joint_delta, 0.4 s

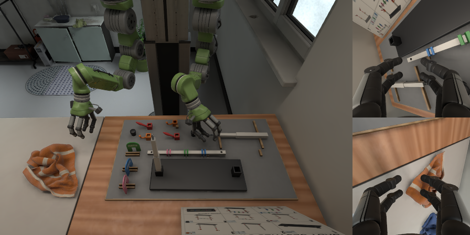R joints 20 -14 51 98 52 -138 47, 500 -350 117, 43 -16 -89, 86 -21 46, 40, tips 18 -28 147, 18 28 147, -18 28 147, -18 -28 147. L joints -18 -25 67 81 8 -126 109, 520 208 116, 45 47 -76, -32 -71 -63, 38, tips 19 27 146, 18 -27 146, -18 -27 146, -18 27 146. Torso joints 596. Base. Camera 999 80 786, -66 -2 -75, -2 100 -2

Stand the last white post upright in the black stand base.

R500500500500500499500501i500500500m500500500r500500500 L599504557451648389359501i500500500m500499500r500501500 B500500500
